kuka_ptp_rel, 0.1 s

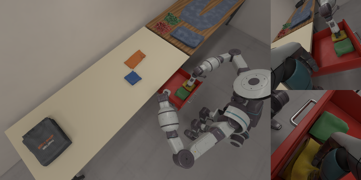R joints 96 60 -84 128 71 -69 -22, 501 -186 666, 0 -37 -93, 1 93 -37, 12, tips 21 41 153, 30 73 154, 6 74 154. L joints 136 78 -96 117 116 -63 -38, 600 308 935, -1 0 -100, -30 96 0, 44, tips 21 -26 153, 30 -90 154, 6 -90 154. Torso joints 305. Base. Camera 498 891 2178, 27 -33 -90, -74 -67 2

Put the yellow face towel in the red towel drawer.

R: PTP_REL {A1 0.31, A2 0.00, A3 0.25, A4 0.26, A5 0.37, A6 -0.39, A7 0.17}
R: GRIP(32.7)
R: SET_thumb({thumb_x 0.2, thumb_y -4.1, thumb_z 0.3})
R: SET_index({index_x -0.1, index_y 4.3, index_z 0.0})
R: SET_middle({middle_x 0.0, middle_y 5.0, middle_z 0.2})
L: GRIP(44.5)
